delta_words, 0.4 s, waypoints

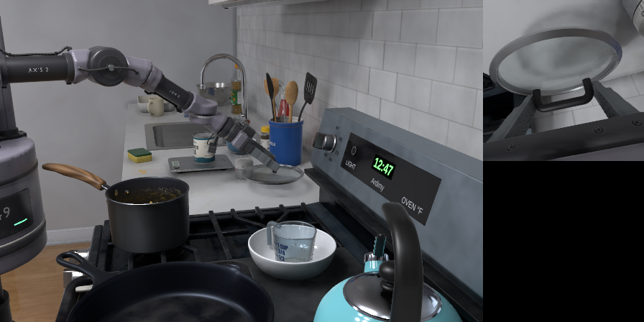R 90 420 1426, 79 61 6, -8 0 100, 92. Camera 1424, 0 28 96, 100 1 0

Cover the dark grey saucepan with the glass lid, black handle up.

R left 43 up 85 near 69 cw 11 close 10
